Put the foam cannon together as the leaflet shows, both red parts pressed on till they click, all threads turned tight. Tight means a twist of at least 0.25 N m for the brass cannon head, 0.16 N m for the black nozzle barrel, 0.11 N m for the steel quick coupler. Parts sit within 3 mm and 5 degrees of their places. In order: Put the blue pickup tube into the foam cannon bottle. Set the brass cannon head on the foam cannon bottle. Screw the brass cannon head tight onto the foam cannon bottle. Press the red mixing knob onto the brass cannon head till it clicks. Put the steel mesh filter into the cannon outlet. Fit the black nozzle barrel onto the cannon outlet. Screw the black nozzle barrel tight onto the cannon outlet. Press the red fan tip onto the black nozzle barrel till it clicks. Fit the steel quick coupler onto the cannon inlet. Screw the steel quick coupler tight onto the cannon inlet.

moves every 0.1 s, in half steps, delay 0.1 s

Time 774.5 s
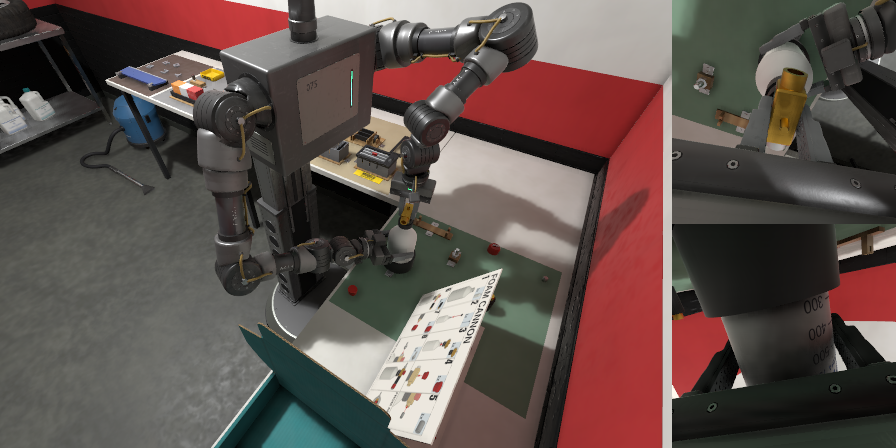C548 R554701416595517527472501596085e435671369 L550668415500600499408501540026e590558437

hold
R500500500500500500497
hold
R500500500500500500497
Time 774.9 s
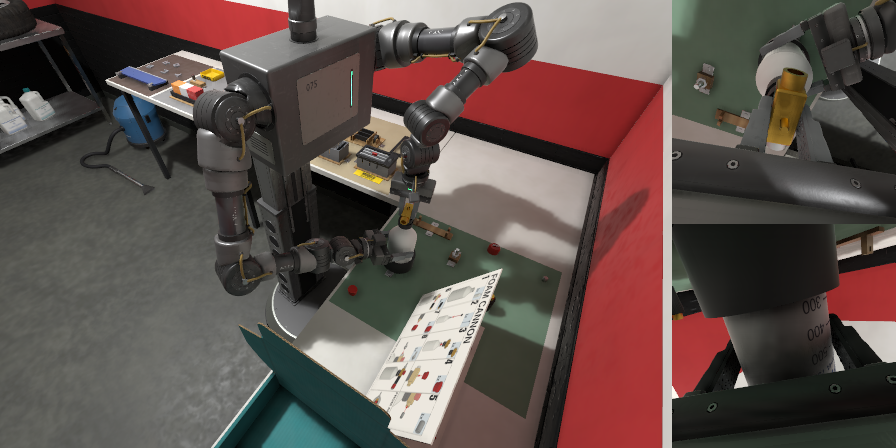C548 R554702416595517527472500596082e435671369 L550668415500600499408501540026e590558437

hold
R500500500500500500497 L500502500
L500510500
R500500500500500500497 L498514502
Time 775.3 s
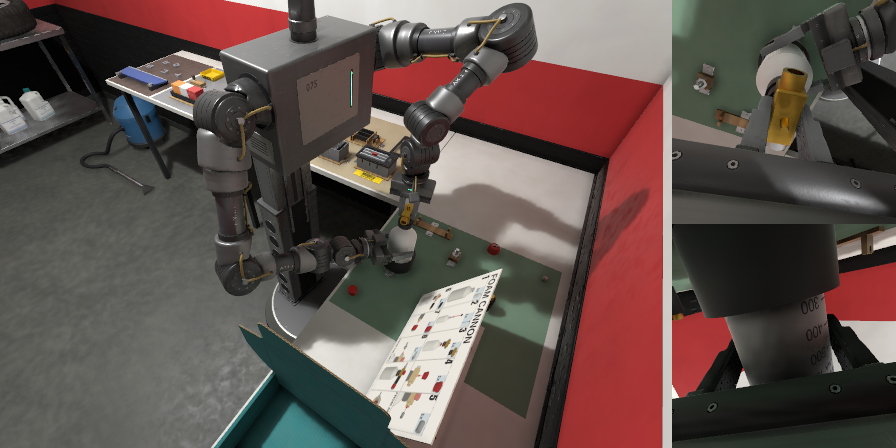C548 R554702416595517527472500596079e435671369 L550668415500600499408501540026e590558437

L500512502
L500514502
L500514500500500502500
R500498500500500500497 L498512500
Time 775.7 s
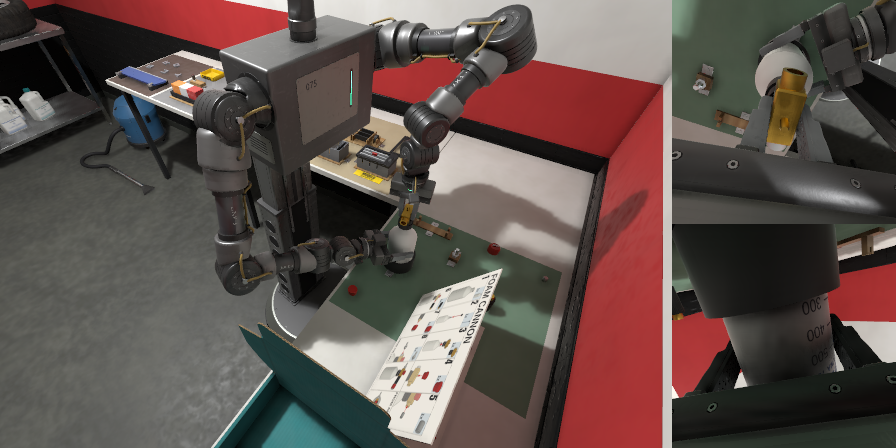C548 R554702416595518527472501596083e435671369 L550669415500600499408501540026e591559437

L498508500
L498506500500526500500e491498493
R498498500500500500497 L498506500500572500500
L498506500500610500500
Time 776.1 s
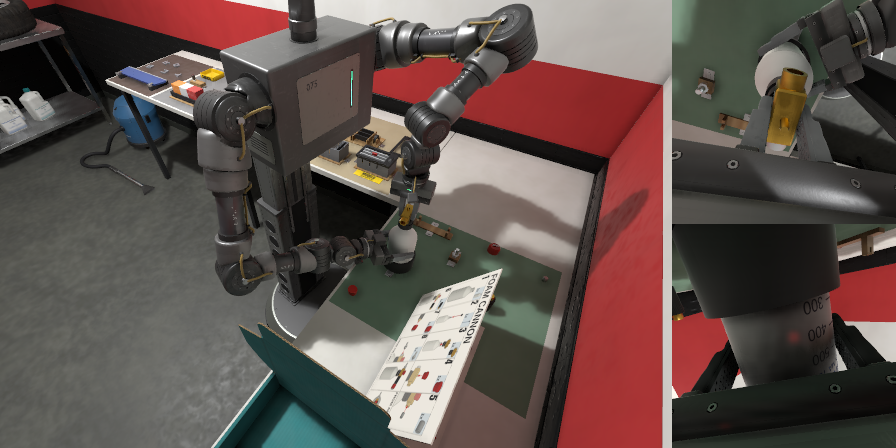C548 R554702416595518527472501596086e435671369 L550669415500600499414500551026e591558437

L498506500500624500500e494498496
R500498500500500500507 L500506498500626500500
L500506498500626500500e489494493
L500506498500628500500
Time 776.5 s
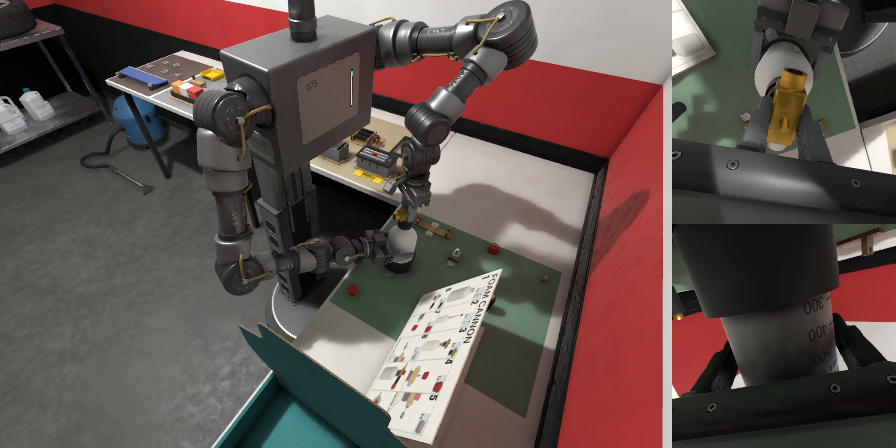C548 R554702416595518527473501596087e435671369 L550669415499600500480500598026e589557436

L498506500498628500500
R500498500500500498507 L498506500498626500500e489492493
L498506500498628500500
L498506498500600500500
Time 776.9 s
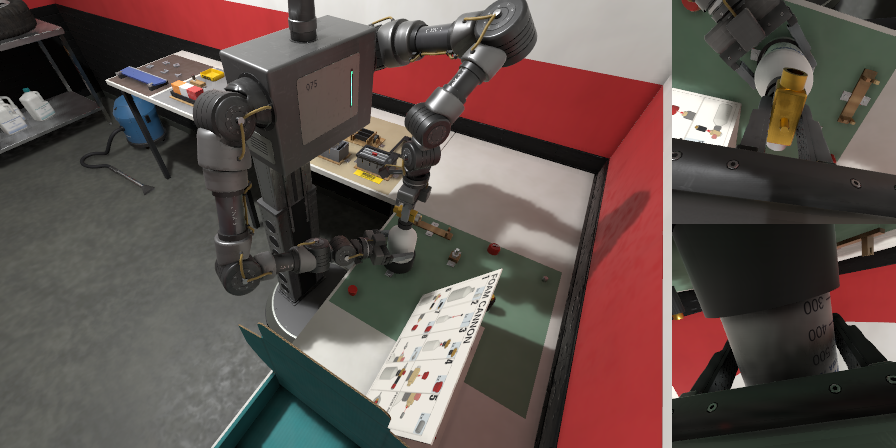C548 R554702416595518527473501596087e435671370 L550669415499600501571500571026e586554435

R500498500502498500500 L498506500500554500500
hold
L500506500498504502500
hold
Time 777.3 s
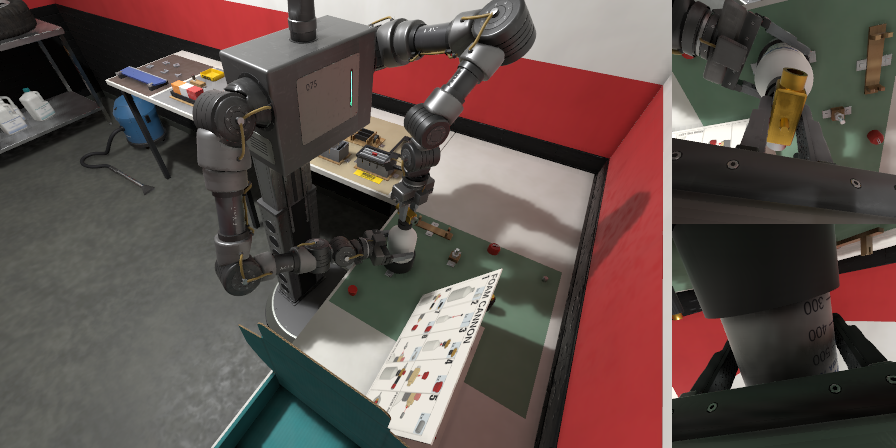C548 R554702416595517527472501596087e435671369 L550669415500600501585499553026e586554435

L498506500
L498508500498500500540
L498508500498500500540
L498506500498500500540
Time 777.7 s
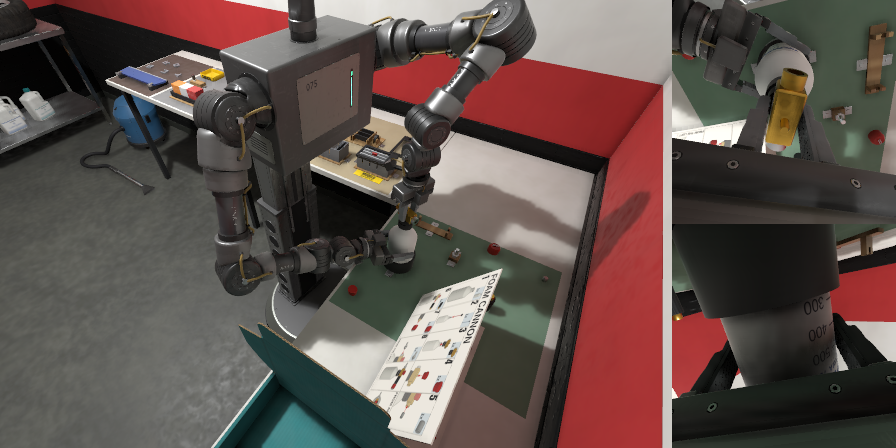C548 R554702417594517528472500596087e435671369 L550670415500600501585500552044e586554435

L500504502498500500540
L500500502500500500536
hold
hold
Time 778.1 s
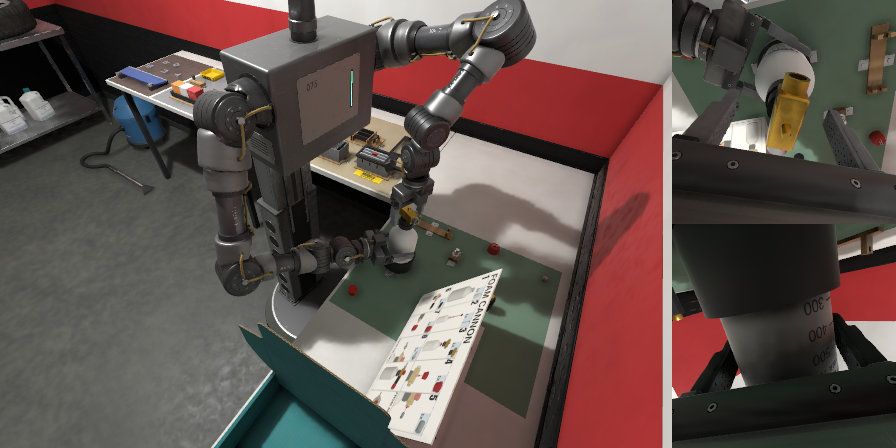C548 R554702416594518528472500596087e435671369 L550670415500600501585500552094e586554434

hold
L500500500500492500500
L500500500500452500500
L500500502500408500500e508504505
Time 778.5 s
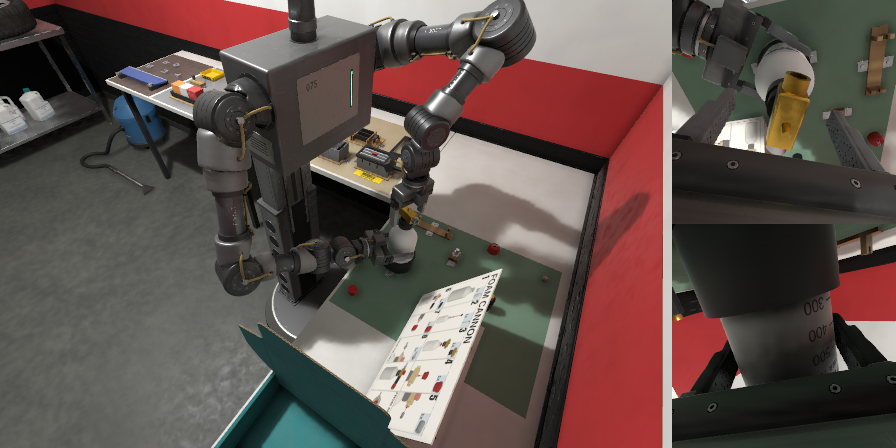C548 R554702416595517528472500596087e435671369 L550670415500600501583500556094e586554435

L500498502498384500500
L500498502498378500500
L500498500500378500500e512510505
L500500500500376502500
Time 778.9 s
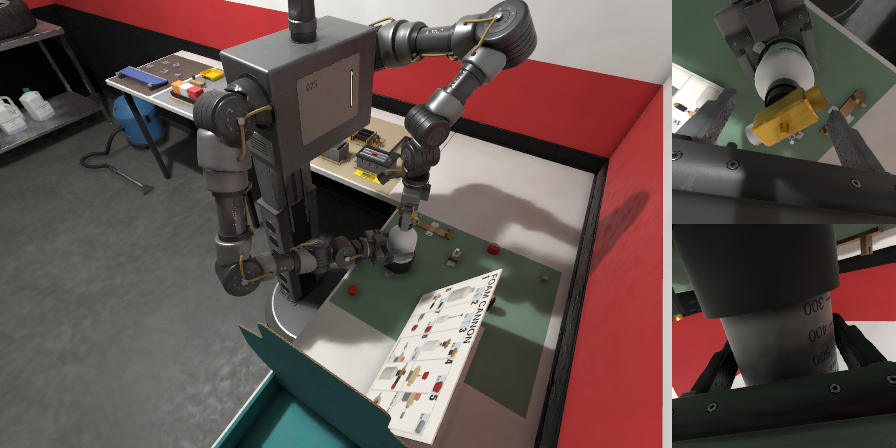C548 R554702416594518528472500596087e435671369 L550670415499600500508500600094e589557436

L500500500500376500500e506508502
L498500502500378500500
L498498502500378500500
L498498502500376500500e508506503
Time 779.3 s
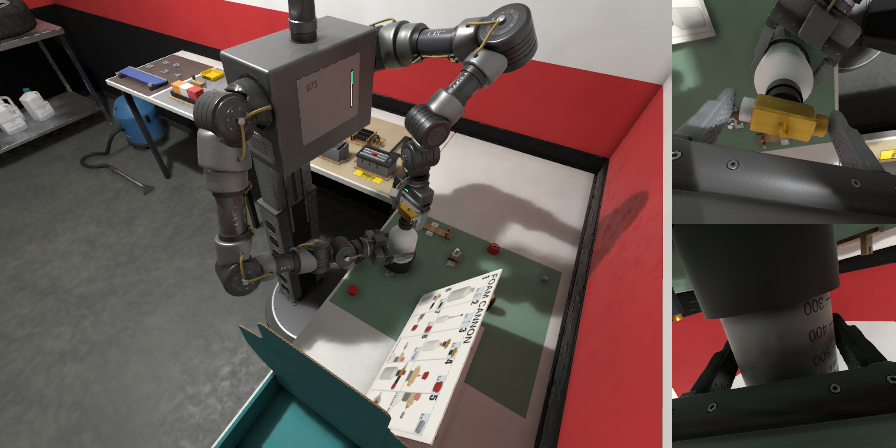C548 R554702416595517528472500596087e435671369 L550670415500600499430500571094e590559437

L500500502500376500500
L500500502500376500500
L498500500500376500500e500508498
L498498500500378500500
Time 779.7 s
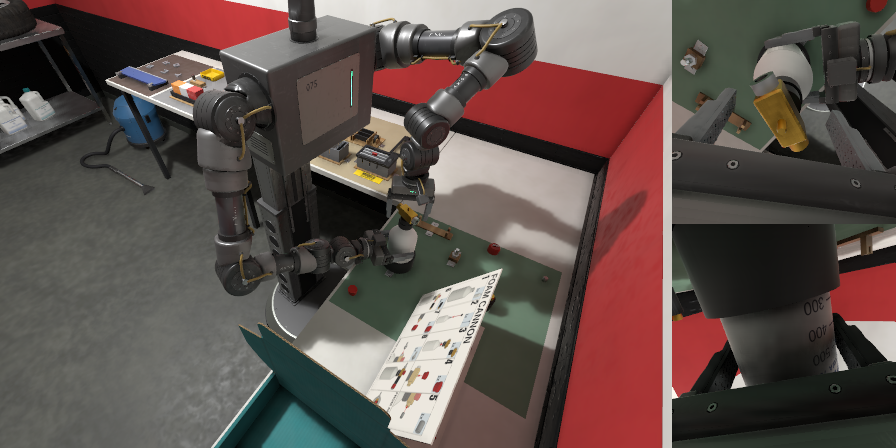C548 R554702416594518528472500596087e435671369 L550670415500600499400500492094e591560437

L498498500500378500500
L498498500500376500500e504508500
L500500500500376500500
L500500500500376500500
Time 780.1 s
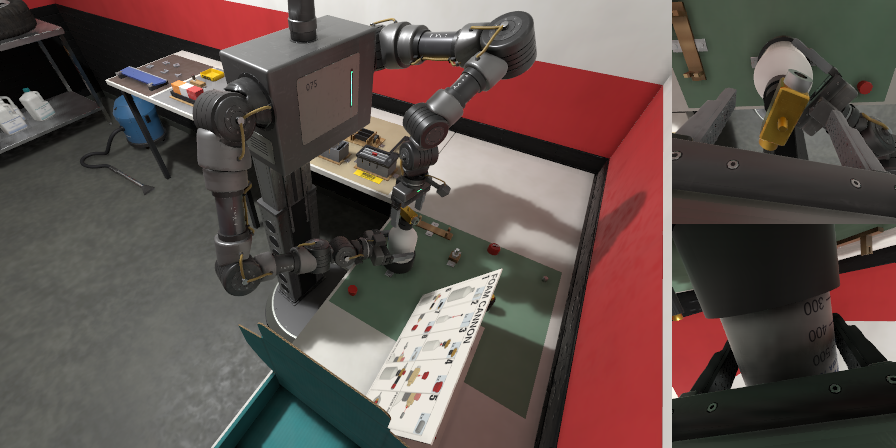C548 R554702416594517528472500596087e435671369 L550669415501600499432500427094e592562437

L498500500500376500500e504508500
L500498500500378500500
L498498500500378500500
L500500500500384500460e504508502
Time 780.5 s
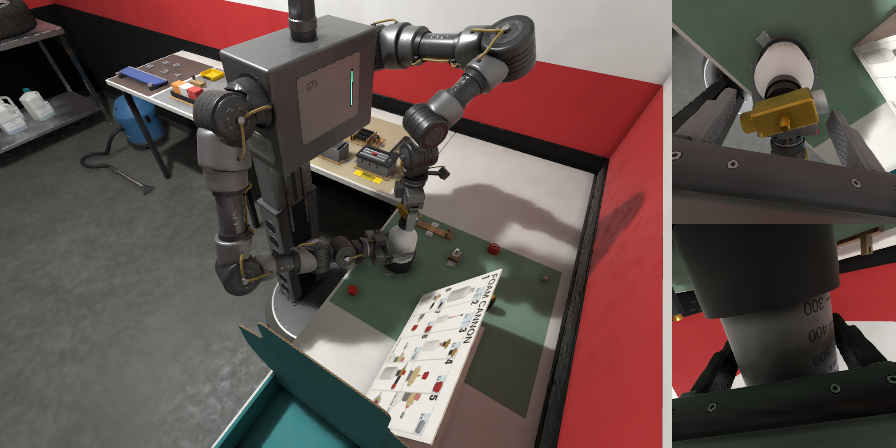C548 R554702416594518528472500596087e435671369 L549669415501600500521500402094e593564437

L500500500500424500460
L500500500500470500460
L500498500500494500460
L500500500500500500460
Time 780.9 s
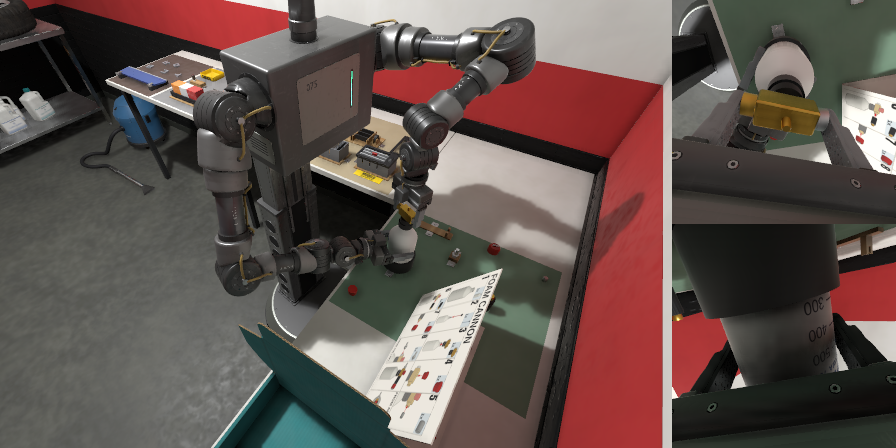C548 R554702416594518528472500596087e435671369 L550669415501600500552500415078e593564437

L500500502500500500490
L500500502500510500490
L500500502500548500490
L500500502502592500500
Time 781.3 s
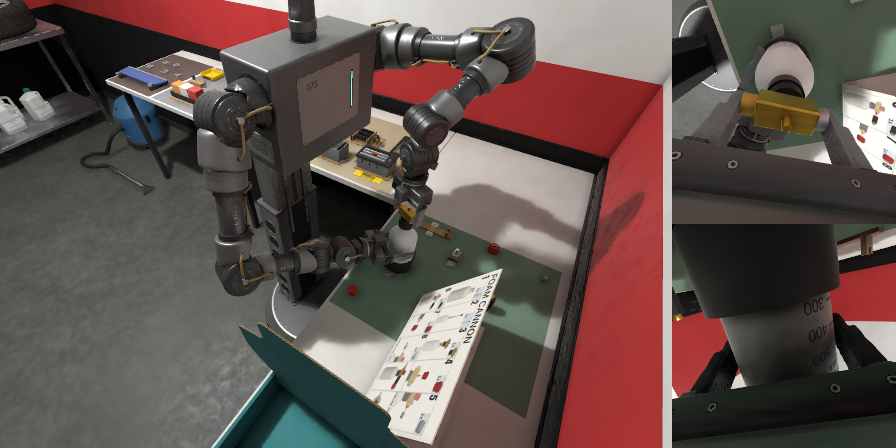C548 R554702416595518528472500596087e435671369 L550669415501600500548500412078e593565438

L500500502502616500500e490486495
L500500500500622500500
L500500502500622500500
L500500500500624498500
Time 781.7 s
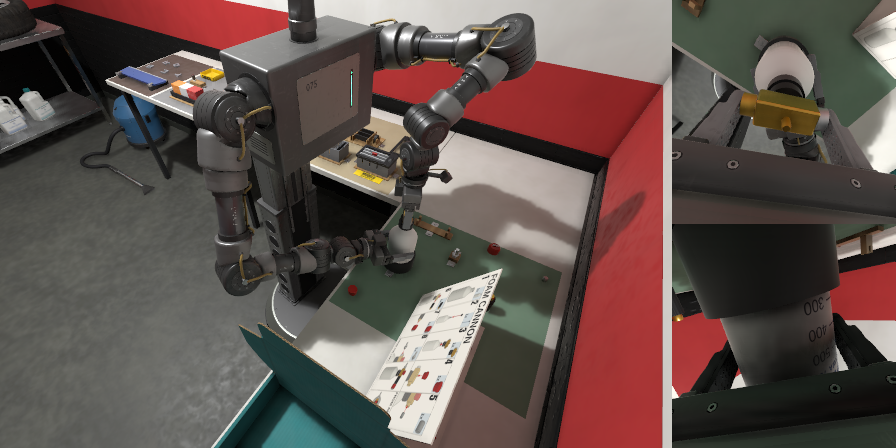C548 R554702416595517528472499596087e435671369 L550669415500600500472500404078e593563437

L500500500500622500500e494490498
L500500500500624500500
L500500500500624500500
L498500500498622500500e492490497
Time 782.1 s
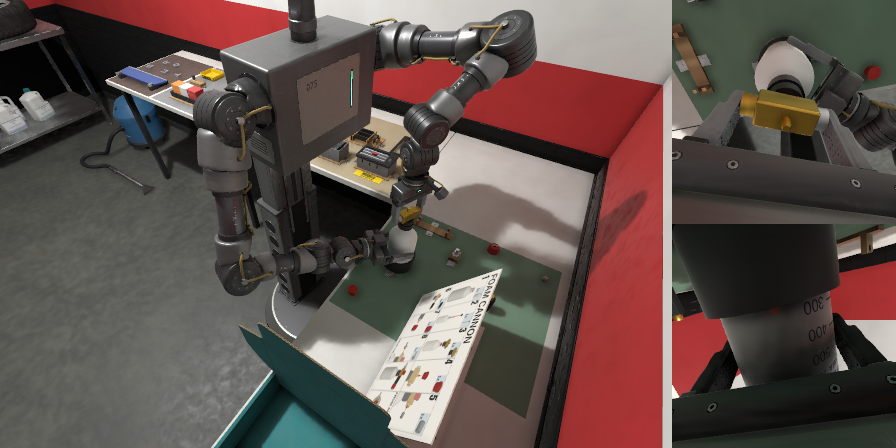C548 R554702416595517528472499596087e435671369 L550670415500600500405500469078e592561437

L500500500498622500500
L500500498498624500500
L500500498500624500500e496492500
L498500498500622500500
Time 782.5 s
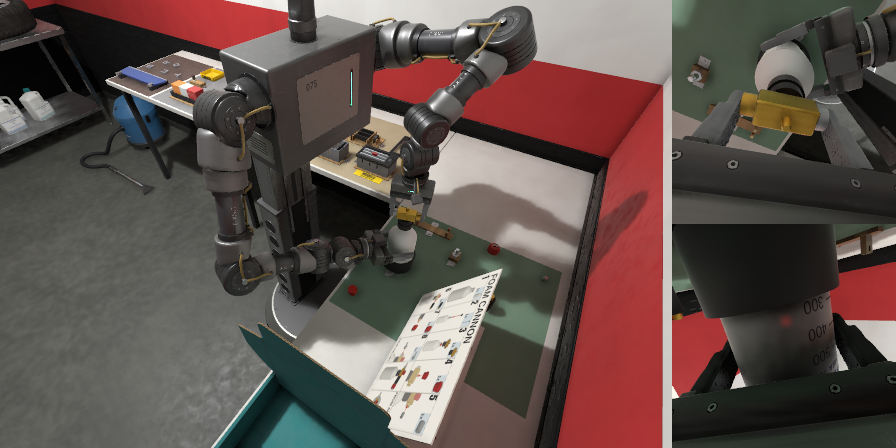C548 R554702416595517527472500596087e435671369 L550670415500600500409500541078e591559437

L498500498498624502500e494486500
L498500500498624502500
L498500500498622502500
L498500500500622502500
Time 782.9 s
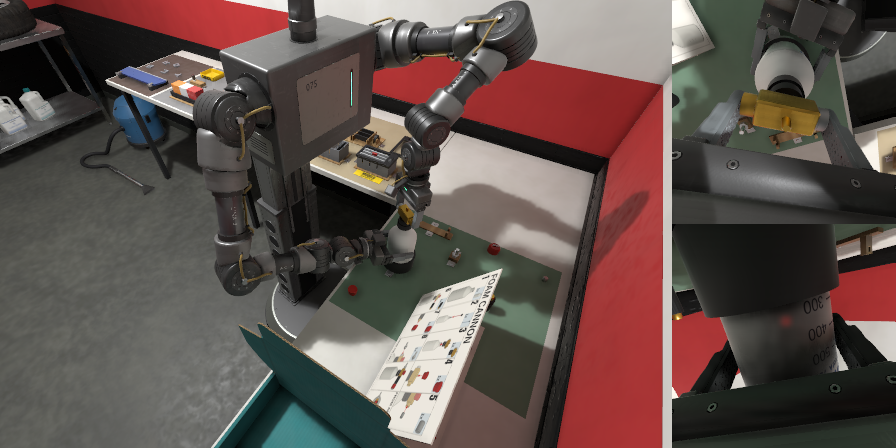C548 R554702417595517528472501596087e435671369 L550670415500600500481500598078e589557436

L498500498500624502500e492490497
L498500500500624502500
L498500500498622502500
L498500500498616502500
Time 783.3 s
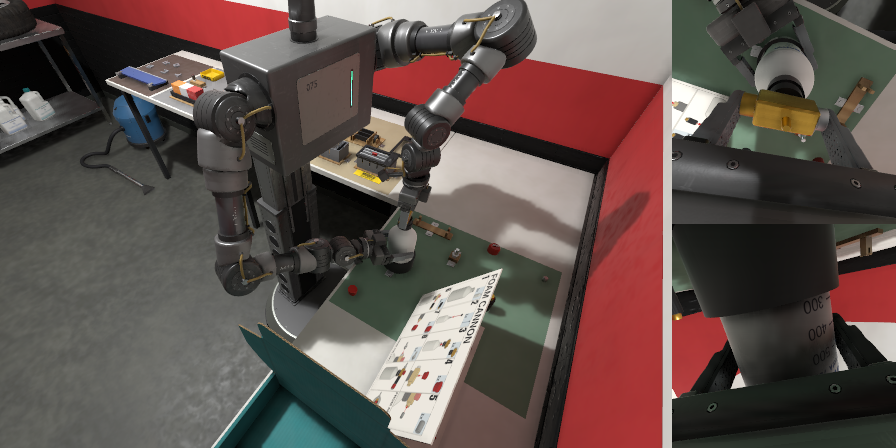C548 R554702417594518527472501596087e435671369 L550670415500600501562499578078e587555435

L498500500498576502500e492492497
hold
L498500500498506502500
hold
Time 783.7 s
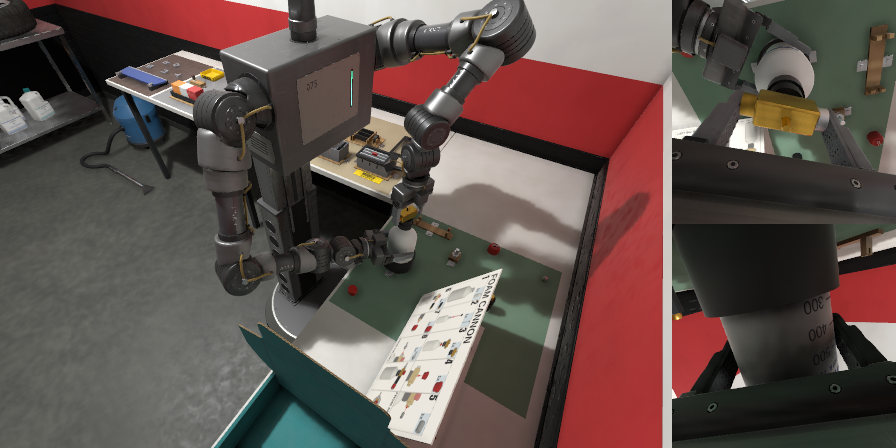C548 R554702417595518527472501596087e435671369 L550670415500600501584500554078e585554434

hold
L500500502500500502516
hold
L498500502
hold
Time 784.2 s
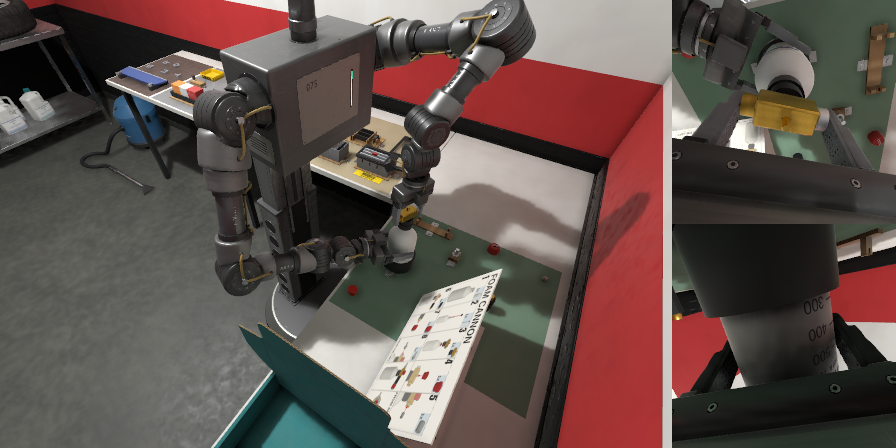C548 R554702416595518527472500596087e435671369 L550670415499600501585500553091e586554434

hold
hold
L500500500498474500500
L500500500500428500500
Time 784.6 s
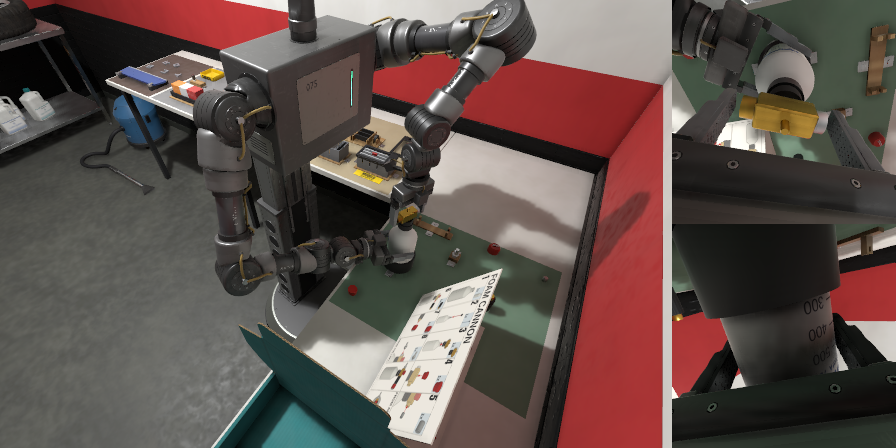C548 R554702416595518528472500596087e435671369 L550670415499600501584500554094e586554435

L500500502500392500500
L500498502500380500500e510508505
L502498502500376500500
L500500500500378500500
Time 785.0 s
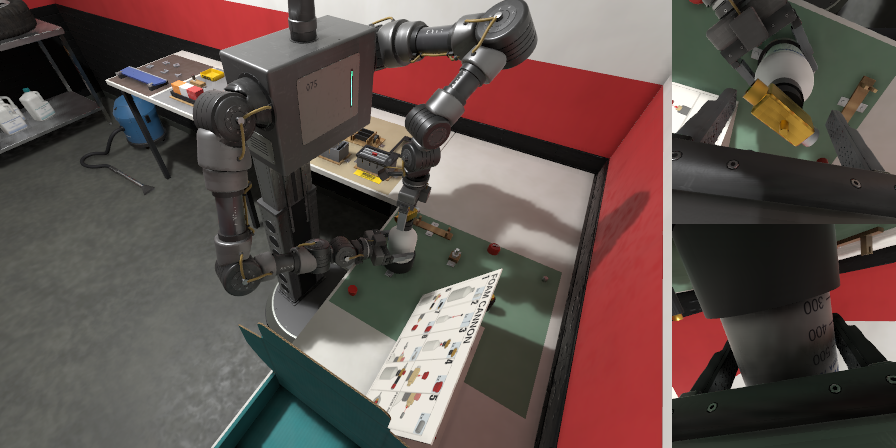C548 R554702416594518528472500596087e435671369 L550670415499600500527500596094e589556436

L498500500500378500500e506510502
L498500500500376500500
L500500502500376500500
L500500502500378500500e508508503
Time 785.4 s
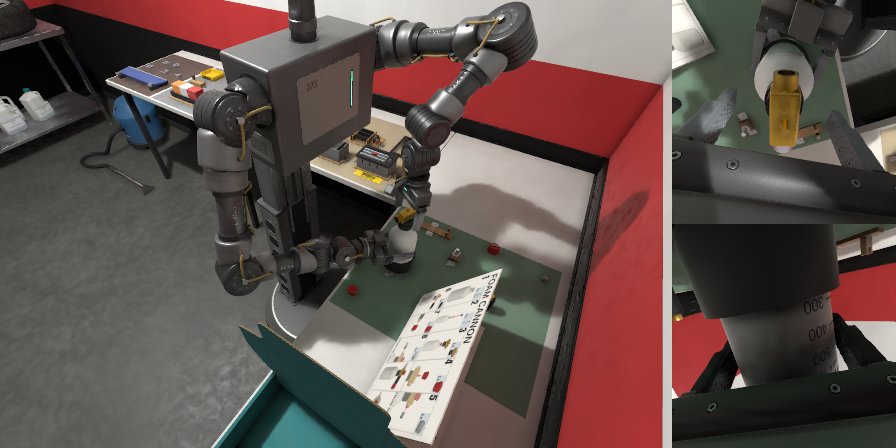C548 R554702416594518528472500596087e435671369 L550670415499600499454500589094e590558436

L500500502500376500500
L498500500500376500500
L498500500500376500500e500510498
L498498500500378500500
